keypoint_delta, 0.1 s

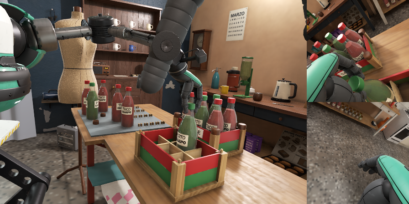R 58 9 121, -1 100 1, 100 1 -4, 96, tips 15 -12 123, 21 106 124, 4 106 125, -13 107 122, -28 104 102. L 130 150 636, 3 100 2, -75 3 -66, 21, tips 13 -29 125, 24 -64 125, 7 -65 125, -10 -43 56, -22 -42 51. Base. Camera 368, 1 21 98, 100 -6 0

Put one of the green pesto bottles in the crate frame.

R499500500t500500500i500500500m500500500r500500500 L499505500511500511488501490t503478493i498512496m499510496r500500500l501500500 B500500500
